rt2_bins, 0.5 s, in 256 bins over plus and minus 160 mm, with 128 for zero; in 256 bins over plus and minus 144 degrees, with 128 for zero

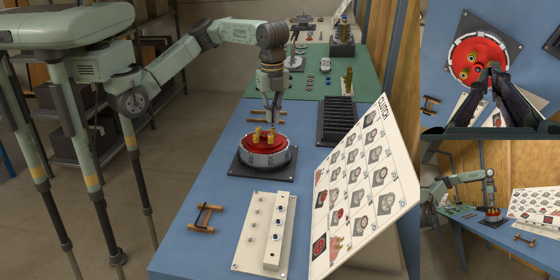R 708 19 153, 0 0 -100, 88 47 0, 5. Base. Camera 834 -919 605, -29 82 -49, 95 29 -8

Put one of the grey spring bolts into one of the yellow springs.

0 128 128 124 128 128 128 255 128 128 128
